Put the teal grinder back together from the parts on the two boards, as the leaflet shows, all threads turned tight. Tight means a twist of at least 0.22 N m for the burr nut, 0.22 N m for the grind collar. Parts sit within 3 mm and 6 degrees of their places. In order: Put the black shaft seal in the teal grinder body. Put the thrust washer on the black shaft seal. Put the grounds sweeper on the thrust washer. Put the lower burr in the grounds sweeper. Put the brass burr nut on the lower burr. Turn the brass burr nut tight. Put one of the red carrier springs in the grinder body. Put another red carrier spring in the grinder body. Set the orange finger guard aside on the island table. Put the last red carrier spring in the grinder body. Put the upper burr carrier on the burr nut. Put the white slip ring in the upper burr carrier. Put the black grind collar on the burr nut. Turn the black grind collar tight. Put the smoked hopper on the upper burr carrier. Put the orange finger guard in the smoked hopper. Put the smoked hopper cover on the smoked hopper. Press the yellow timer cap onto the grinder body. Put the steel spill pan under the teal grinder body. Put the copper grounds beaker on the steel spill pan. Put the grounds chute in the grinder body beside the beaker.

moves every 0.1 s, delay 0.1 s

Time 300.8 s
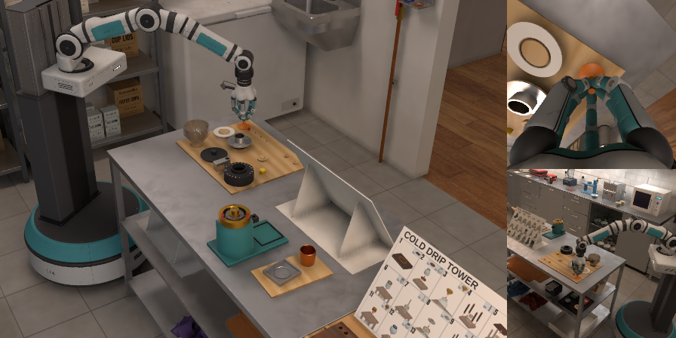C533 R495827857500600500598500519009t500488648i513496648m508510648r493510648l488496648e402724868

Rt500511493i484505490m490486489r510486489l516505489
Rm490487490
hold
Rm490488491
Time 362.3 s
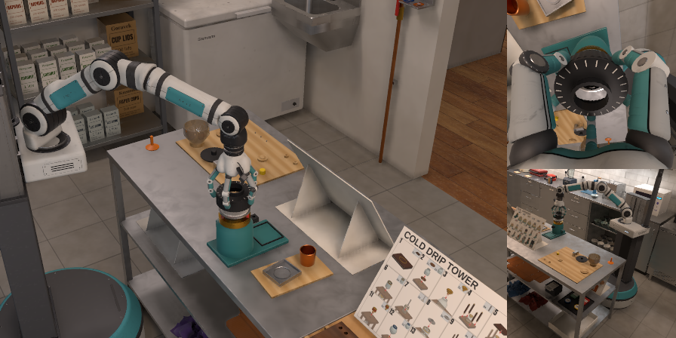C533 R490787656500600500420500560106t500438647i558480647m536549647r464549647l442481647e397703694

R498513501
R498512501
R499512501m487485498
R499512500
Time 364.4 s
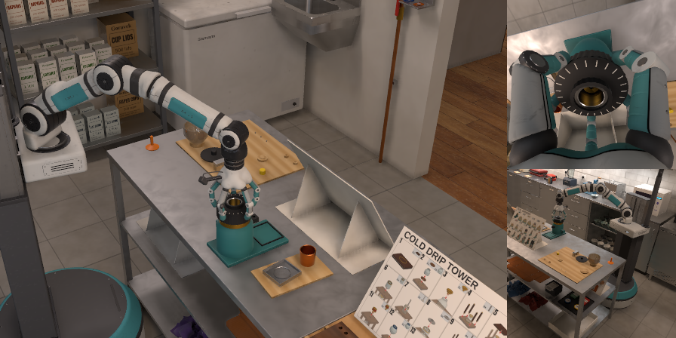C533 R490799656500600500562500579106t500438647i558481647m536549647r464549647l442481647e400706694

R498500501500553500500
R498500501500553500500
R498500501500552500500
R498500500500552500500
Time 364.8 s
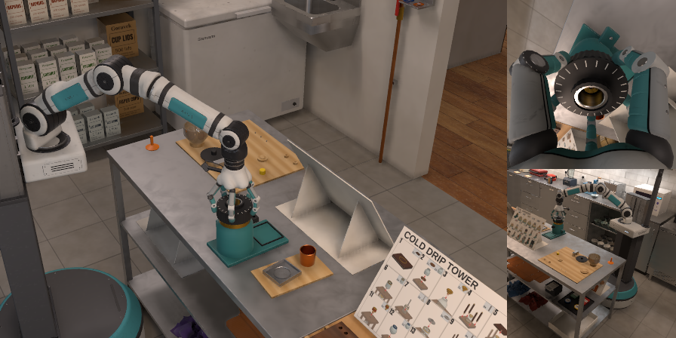C533 R490799656500600500599500511106t500439647i558481647m536549647r464549647l442481647e400706694

R498500500500552500500
R498500501500553500500
R498500501500553500500
R498500501500552500500
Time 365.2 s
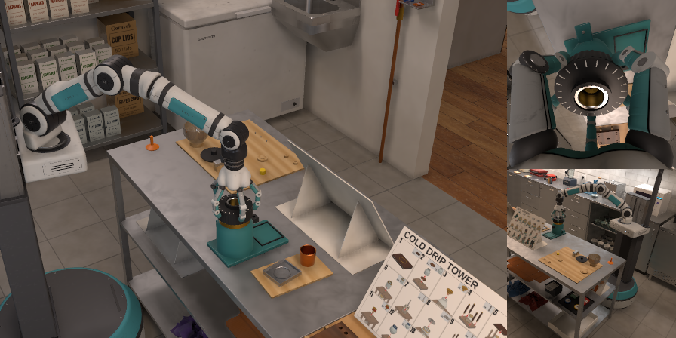C533 R490799656500600500578500437106t500439647i558481647m536549647r464549647l442481647e400706694

R498499501500552500500
R498499501500552500500
R498499501500552500500
R498499501500552500500
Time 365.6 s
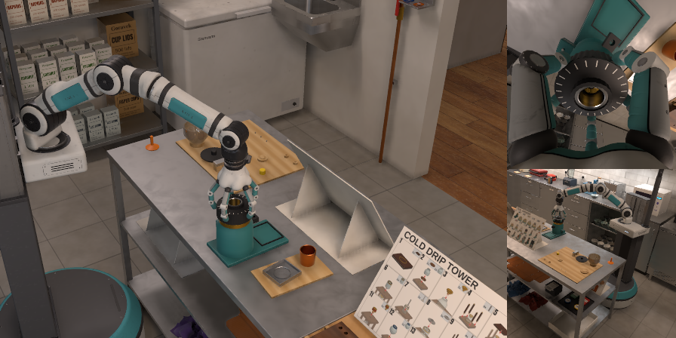C533 R490799656500600500511500401106t500439647i558481647m536549647r464549647l442481647e400706694

R498499501500552500500
R498499501500553500500
R498499501500553500500
R498499501500552500500
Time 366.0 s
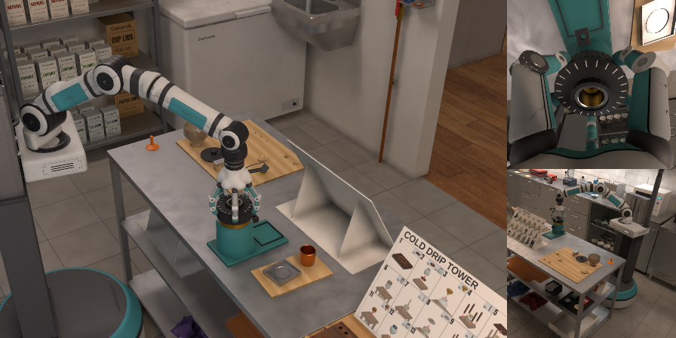C533 R490799656500600500437500423106t500439647i558481647m536549647r464549647l442481647e400706694

R498499501500552500500
R498499501500552500500
R498499501500552500500
R498499501500538500500
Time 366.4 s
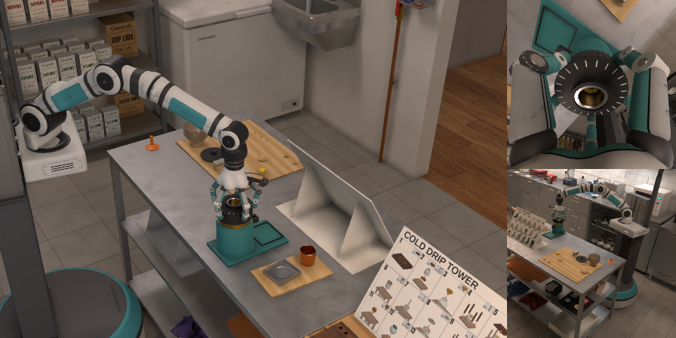C533 R490799656500600500401500490106t500439647i558481647m536549647r464549647l442481647e400706694

R498499501500517500500
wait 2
Rt500507500i486507499m490489499r509489499l513506499
Rt500502500i496502500m497497500r503497500l504502500
Rt500499500i501500500m500501500r500501500l499500500
Rm500501500r500501500
Rt500499500m500501500r500501500l499500500
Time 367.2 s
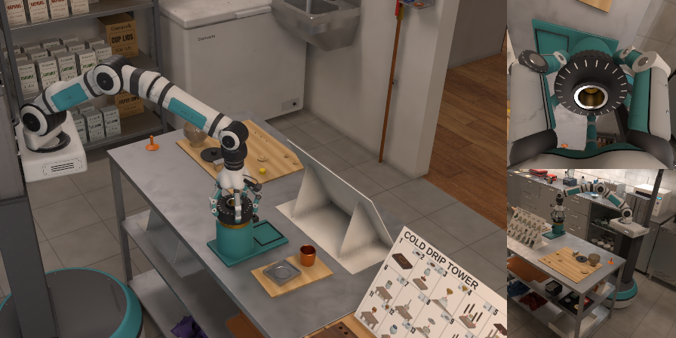C533 R490799656500600500401500515109t500437647i560480647m537550647r463550647l440480647e400706694

Ri501500500m500501500r499501500
Rt500497500i503499500m502503500r498503500l497499500
Rt500495500i506499500m503505500r497504500l494499500
Rt500495500i505499500m503504500l495499500
Rt500498500i503500500l498499500
hold
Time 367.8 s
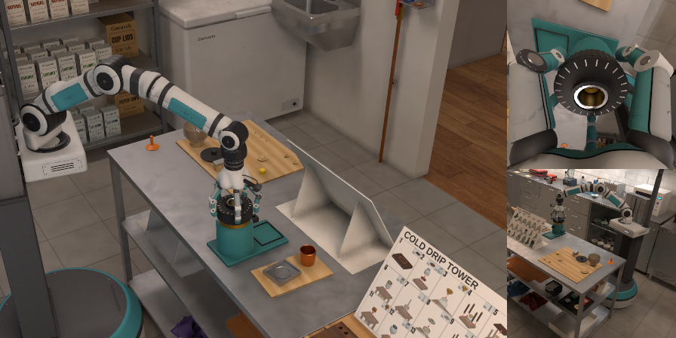C533 R490799656500600500401500514119t500431647i565479647m540555647r461554647l435479647e400706694

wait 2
R499500501
R499500501500495500500
R499500500500476500500
R499499500500457500500
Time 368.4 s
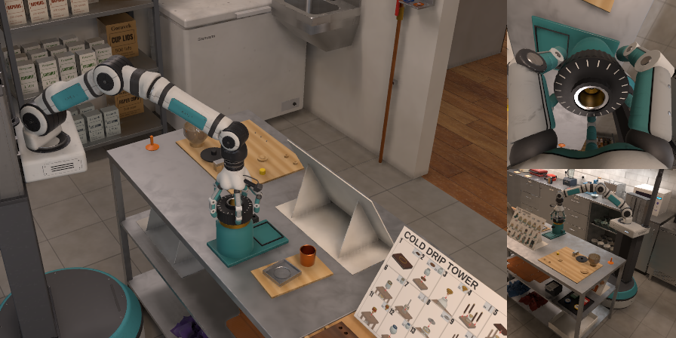C533 R490799656500600500400500507120t500432647i565479647m540555647r461554647l435478647e400707694

R499499500500449500500
R499499501500448499500
R498499501500448499500
R498498500500448500500
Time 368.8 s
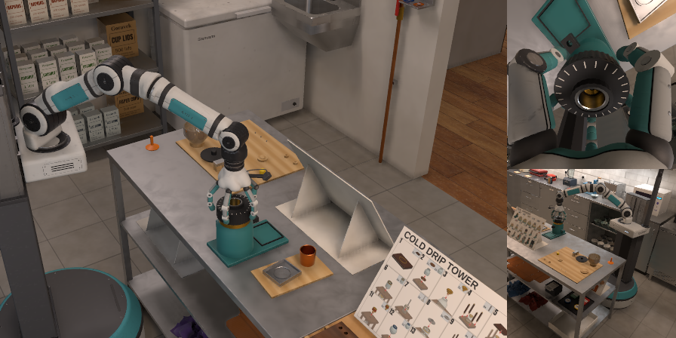C533 R490800656500600500423500436120t500432647i565479647m540555647r461554647l435478647e400707694

R499498500500448500500
R499499501500447500500
R499499501500447500500
R499498501500448500500
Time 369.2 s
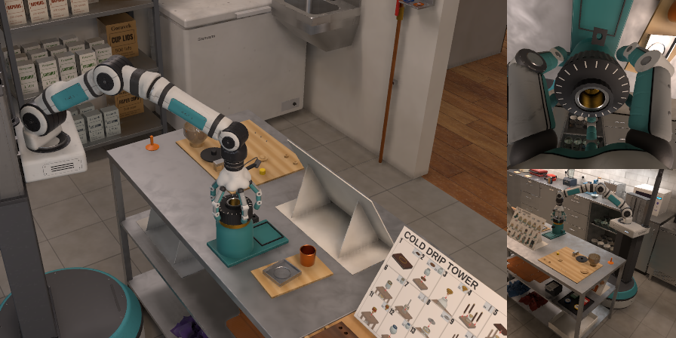C533 R490800656500600500493500400120t500432647i565479647m540555647r461554647l435478647e400706694

R499498500500448500500
R499499500500448500500
R498499500500448500500
R498499501500447500500
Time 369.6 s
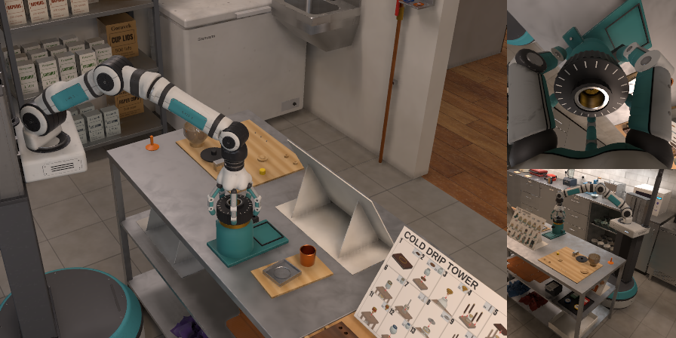C533 R490800656500600500566500425120t500432647i565479647m540555647r461554647l435478647e400707693

R499498501500447500500
R499499501500448500500
R499499500500448500500
R499499500500448500500
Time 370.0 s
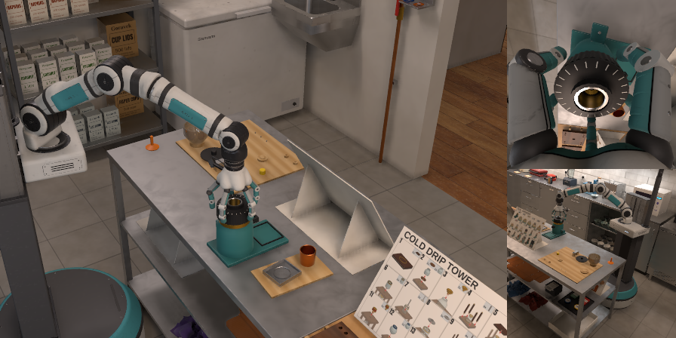C533 R490800656500600500600500495120t500432647i565479647m540555647r461554647l435478647e400707694

R499498501500448500500
R498499501500448500500
R498499501500447499500
R498499500500447499500
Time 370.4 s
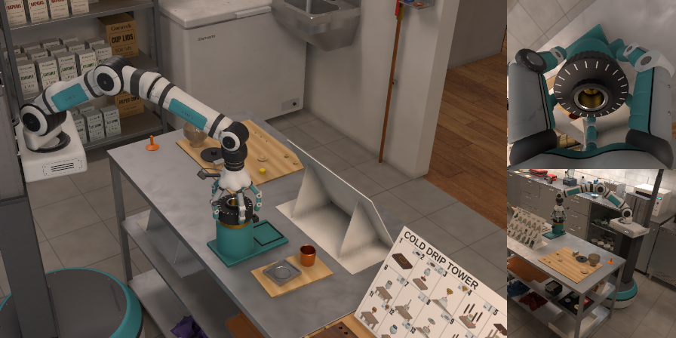C533 R490800656500600500573500568120t500432647i565479647m540555647r461554647l435478647e400707694

R499498500500448500500
R499498501500448500500
R499499501500448500500
R499499501500448500500
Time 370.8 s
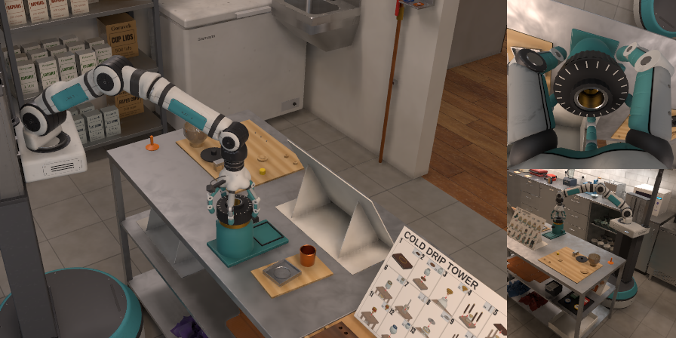C533 R490800656500600501503499600120t500432647i565479647m540555647r461554647l435478647e400707693

R499499501500449499500
R498498500500465499500
R498498500
R499498500500498500500
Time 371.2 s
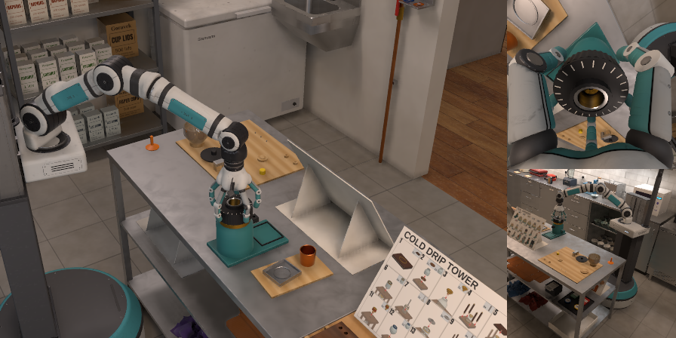C533 R490800656500600501445500584120t500432647i565479647m540555647r461554647l435478647e400707693

R499499501t500503500i499500500r500499500l500501500
Rt500507500i496501500m498497500r502496500l504502500
Ri492502500m496494500r503496500l507503500
Rt500503500i495502500m494492500r503496500l509503500
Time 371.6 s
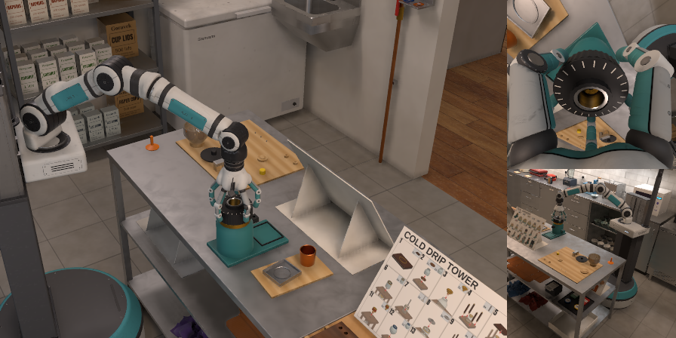C533 R490800656500600501445499583114t500436647i563480647m539554647r461553647l437480647e400707693

Rt500497500i495502500m497496500r503496500l504501500
Ri500501500m500501500r503496500l499500500
Rt500499500i498501500m499499500r501499500l502501500
Rt500506500i490503500m494492500r506492500l510503500
Rt500513499i482506498m489485498r510486498l518506498
Rt500514499i479507497m487482497r513483497l521507497
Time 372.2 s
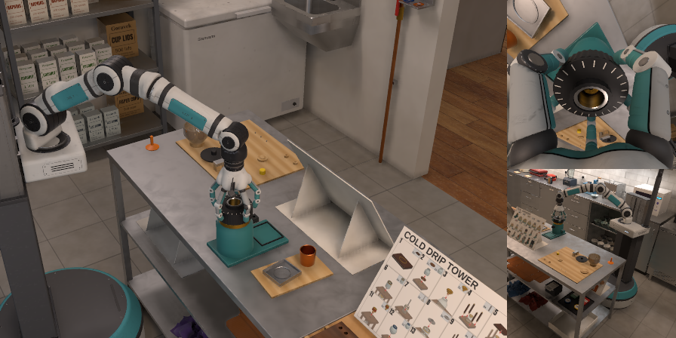C533 R490800656500600501445499583109t500436647i559481647m536550647r464549647l441481647e400707693

R499498500500501500500
R499498500499518500500i480507498
R499498500499539500500
R499498500500550500500
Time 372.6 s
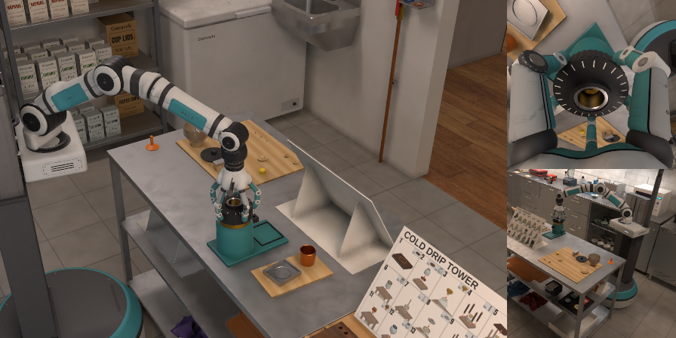C533 R490800656500600500454500589105t500438647i558481646m536548647r465549646l442481647e400707694

R499498500500552500500
R498498500500553500500
R498498500500553500500
R498498500500552500500
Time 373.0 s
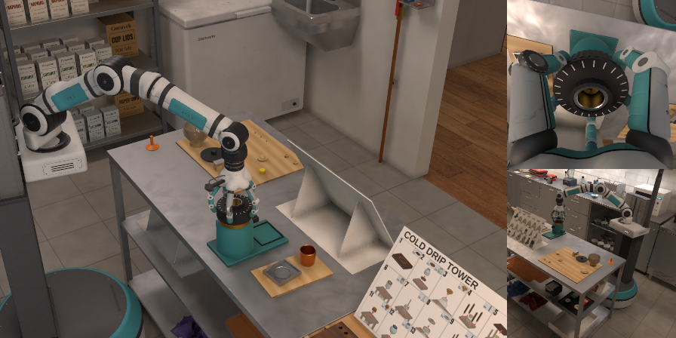C533 R490800656500600500530499595105t500438647i558481646m536548647r465549646l442481646e400707693

R498498500500552500500
R498498500500553501500
R498498500500553501500
R498498500500552500500
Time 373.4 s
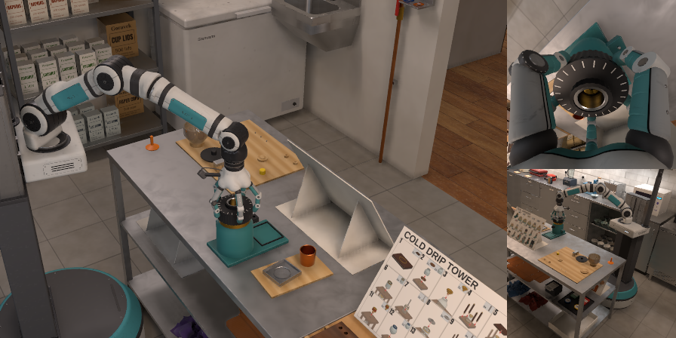C533 R490800656500600500589500545106t500438647i558481646m536548647r465549646l442481646e400707693

R497498501500552500500m486484498r511483498
R497498501500552500500
R498498501500552500500
R498498501501553501500
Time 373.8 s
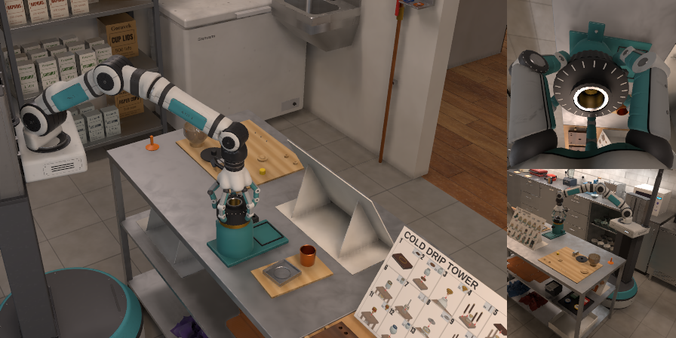C533 R490800656501600500595499468106t500438647i558482647m535549647r465549646l442481646e400706694

R498497501501553501500
R498497501500552500500
R497497501500552500500
R498497501501553500500
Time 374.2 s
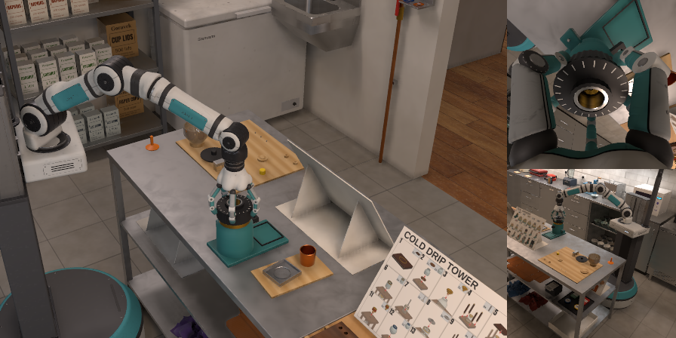C533 R490800656500600500543500410106t500438647i558482647m535549647r464549647l442481646e400707694

R498497501501553500500
R498497501500552500500
R498497502500552500500
R498497502501552500500
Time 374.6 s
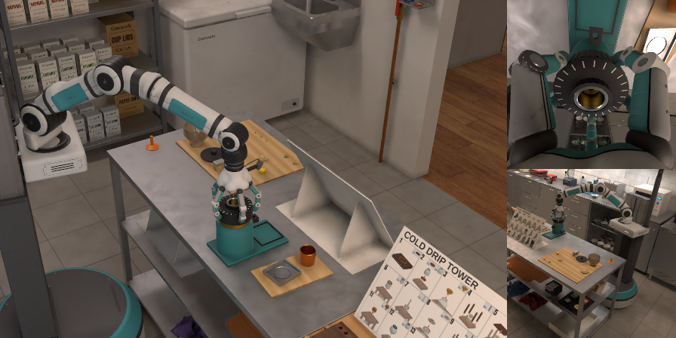C533 R490800656500600500466500406106t500438647i558481647m535549647r465549647l442481646e400707694

R498497501501553500500
R499497501500553500500
R499497501500552500500
R499497501500552499500
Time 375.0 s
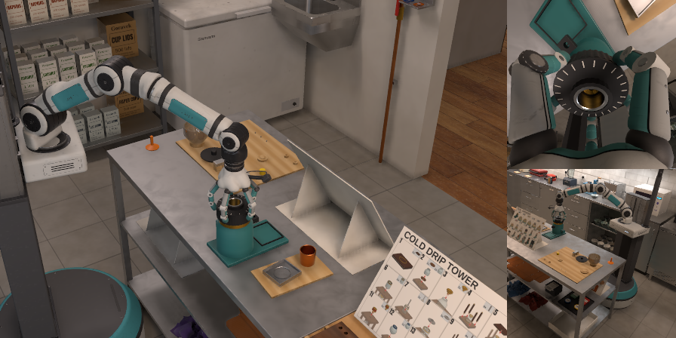C533 R490800656499600500409499459105t500438647i558481647m535549647r464549647l442481646e400707693

R499497501500541499500
R499497501500520500500
hold
hold
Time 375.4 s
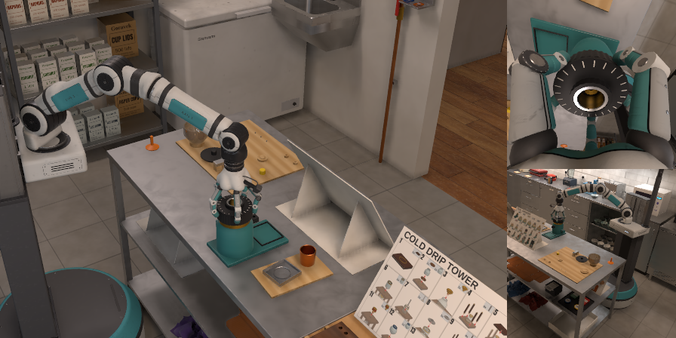C533 R490800656499600500401499515105t500438647i558481647m535549647r464549647l442481646e400707693

Rt500508500i485505499m490488499r509487499l515505499
Rt500503500i495502500m497496500r503496500l505502500
Rt500499500i501500500m501500500r500501500l499500500
R499497501
Rt500499500m500501500r500501500
Rt500499500i500499500r499500500l499500500
Rt500497500i502499500m501502500r498502500l497499500
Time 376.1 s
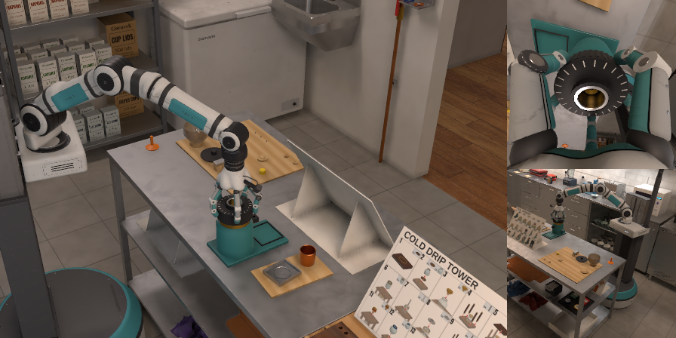C533 R490800656500600500401500515110t500436647i560481647m537550647r464550647l440481647e400707694

Rt500495500i505498500m503505500r496505500l495498500
Rt500496500i505498500m504505500
Rt500498500i503499500m502503500r498503500
hold
hold
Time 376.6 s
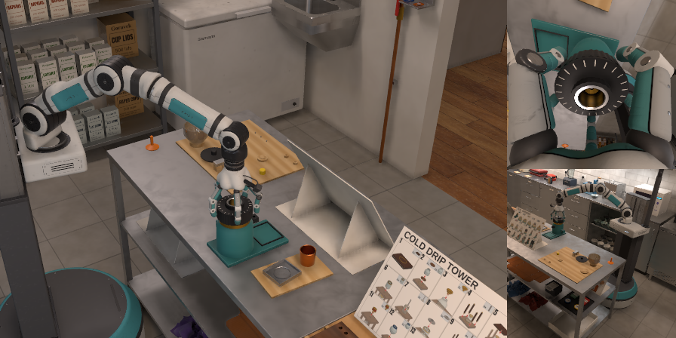C533 R490800656500600500401500515120t500432647i565479647m540555647r460555647l435479647e400707694

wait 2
R499500501500496500500
R499500501500478499500
R498500500500458499500
R498499500500449500500
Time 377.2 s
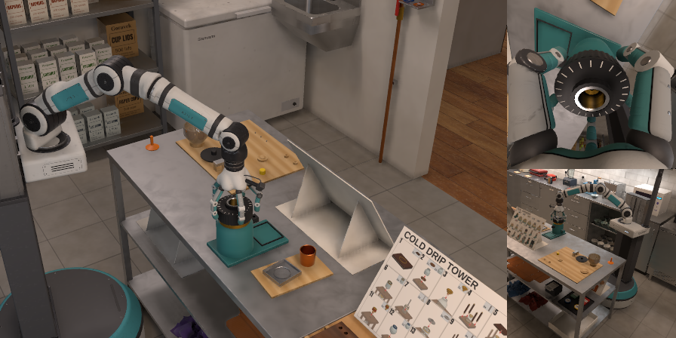C533 R490800656500600500400500492120t500432647i565479647m540555647r460555647l435479647e400707694

R499498500500448500500
R499498501500448500500
R499498501500448500500
R499499501500447500500
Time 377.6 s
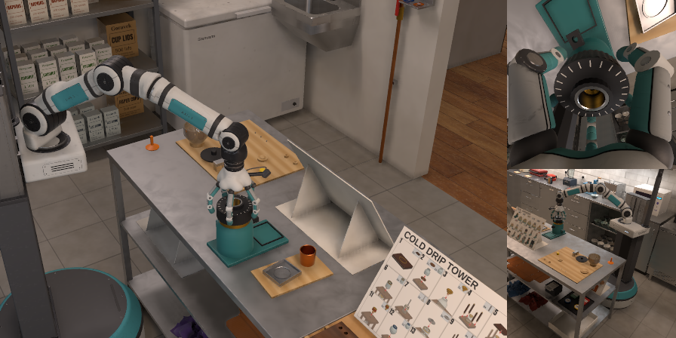C533 R490800656500600500436500423120t500432647i565479647m540555647r460555647l435479647e400707693

R499499500500447500500
R499499500500448500500
R499499500500448500500
R498499501500448500500
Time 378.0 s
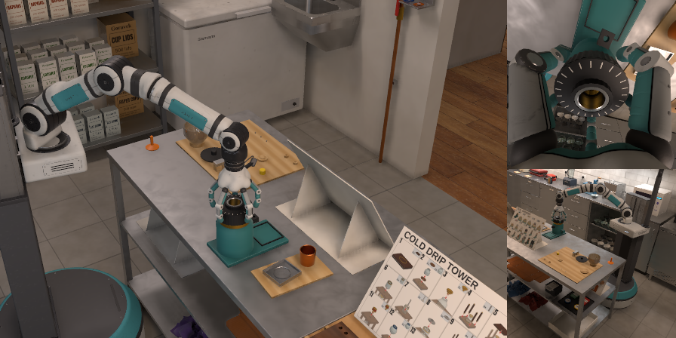C533 R490800656500600500510500401120t500432647i565479647m540555647r460555647l435479647e400707694

R498498501501448500500
R499498500501447500500
R499499500500447499500
R499499501500448499500
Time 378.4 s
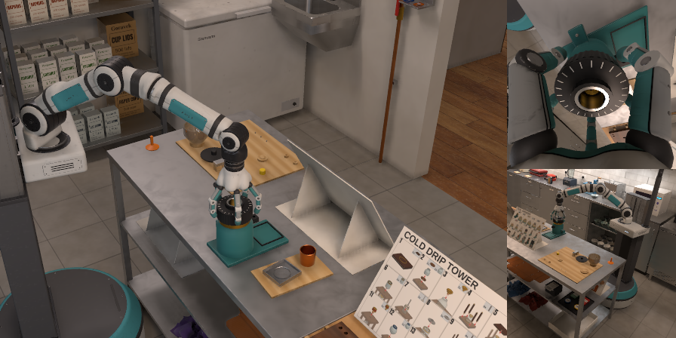C533 R490800656500600500579500438120t500432647i565479647m540555647r460555647l435479647e400707693

R499498501500448500500
R499498500500448500500
R498499501500448500500
R498499501500448500500
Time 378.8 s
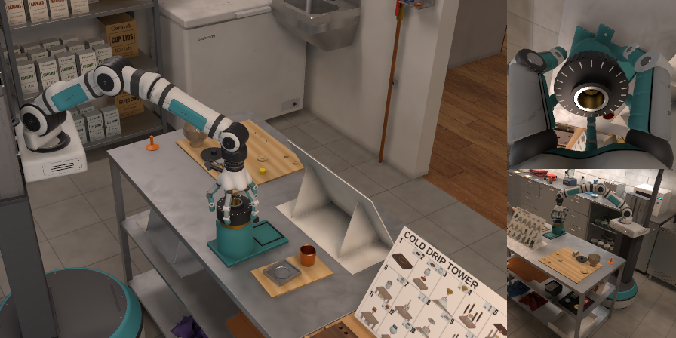C533 R490800656500600501599500513120t500432647i565479647m540555647r460555647l435479647e400707693

R499499501500447499500
R499499500500447499500
R498498500499448500500
R499498500499448500500
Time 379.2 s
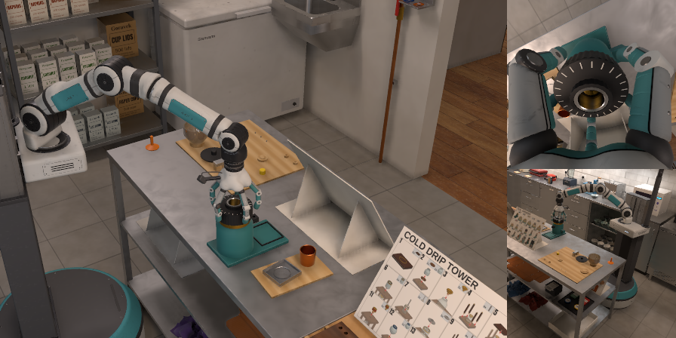C533 R490800656500600501560500580120t500432647i565479647m540555647r460555647l435479647e400707693

R499499501500448500500
R499499501500448500500
R499499501500448499500
R499498501500448499500
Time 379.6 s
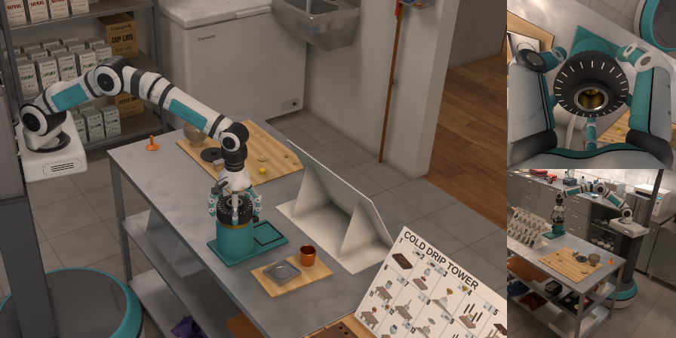C533 R490800656500600500485500599120t500432647i565479647m540555647r460555647l435479647e400707693

R498498500500463500500
R498498500500485500500
hold
Rt500503500m501500500l501500500
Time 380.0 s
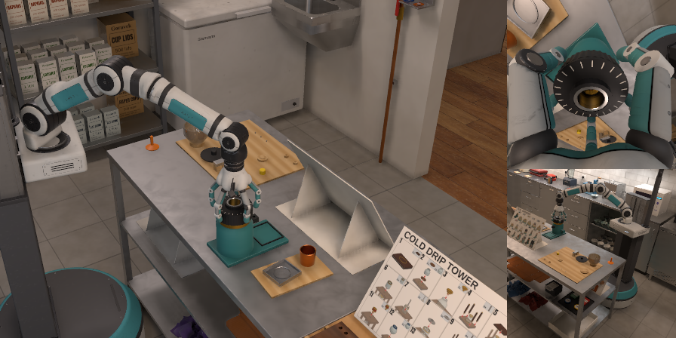C533 R490800656500600500445500583120t500432647i565479647m540555647r460555647l435479647e400707693

R499499501500500500500t500506500i496501500m499498500r502497500l504501500
Rt500506500i493502500m496495500r504494500l507503500
Ri490503500m494492500r506492500l505502500
Rt500497500i495501500r503496500l505502500
Ri500499500m498497500r500501500l501500500
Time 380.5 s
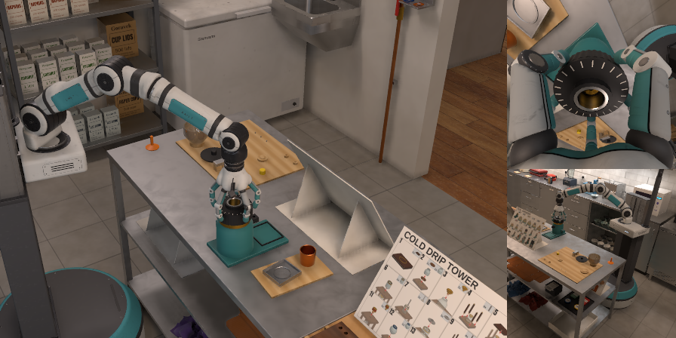C533 R490800656500600500445500583110t500437647i560481647m537551647r463550647l440481647e400707693

Rt500501500i495502500m498497500r503496500l506502500
Rt500509500i487505499m493490499r508489499l514505499
Rt500514499i479507497m488483497r513482497l521507497
Rt500512499i479507497
R499498500500501500500l520507498
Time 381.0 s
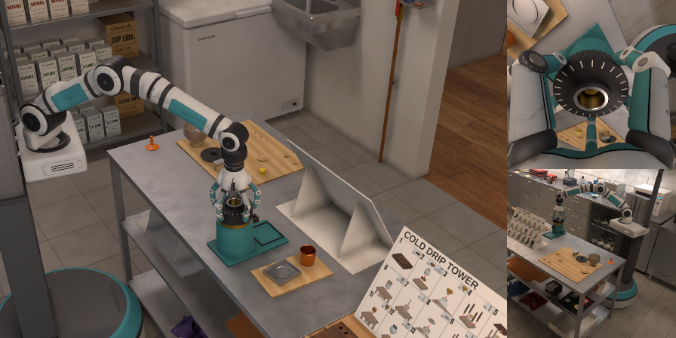C533 R490800656500600500445500583106t500438647i558481646m535549647r465549646l442481646e400707693

R499498500500516500500
R499498500500537500500
R499498500500549500500m488484498
R499498500500552500500
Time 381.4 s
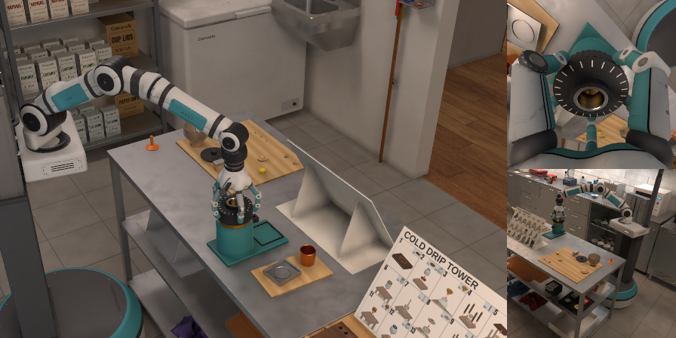C533 R490800656500600500478500598106t500438647i558481646m535549647r465549646l442481646e400707693

R498498500500553500500
R498498500500553500500
R498498500500552500500
R498498500500552500500
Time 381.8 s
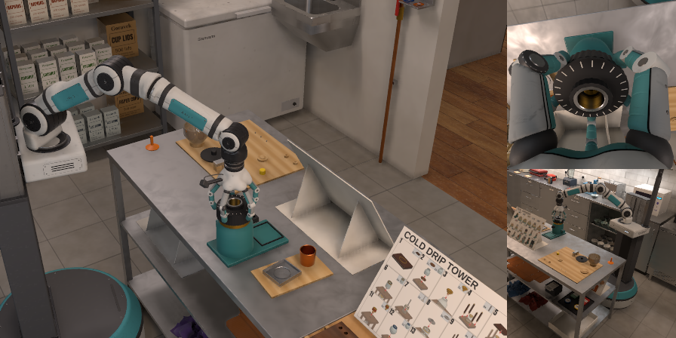C533 R490800656500600500555500584106t500438647i558481646m535549647r465549646l442481646e400707693

R498498500500553500500
R498498500500553500500
R498498500500552501500
R497498501500552500500
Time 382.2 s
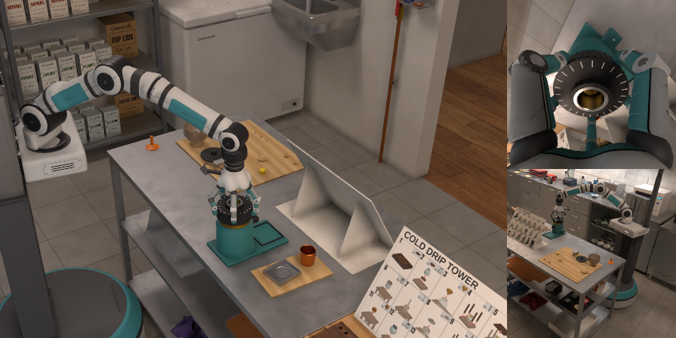C533 R490800656500600500598500519106t500438647i558481646m535549647r465549646l442481646e400707694

R497498501500552500500
R497497501501553500500
R498497501501553500500
R498497501500552500500
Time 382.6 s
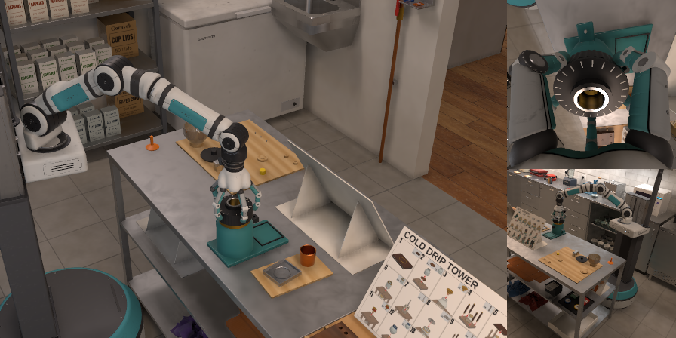C533 R490800656500600500582500443106t500438646i558481646m536549647r465549646l442482646e400707693

R498497501500552501500
R498497501501553500500
R498497501500553500500
R498497502500552500500
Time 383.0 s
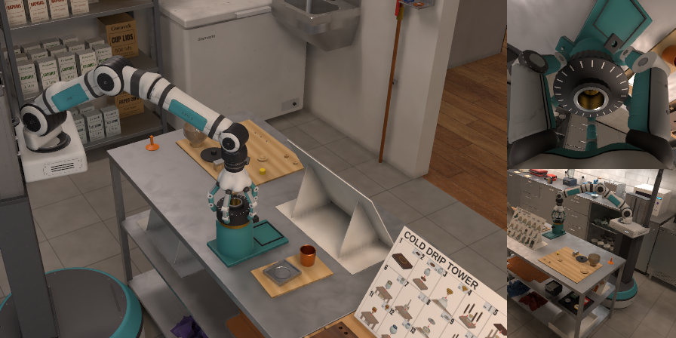C533 R490800656500600500516500401106t500438647i558481646m536549647r465549646l442481646e400707693

R498497502500552500500
R498497502501552500500
R499497502501552500500
R499497501500553500500
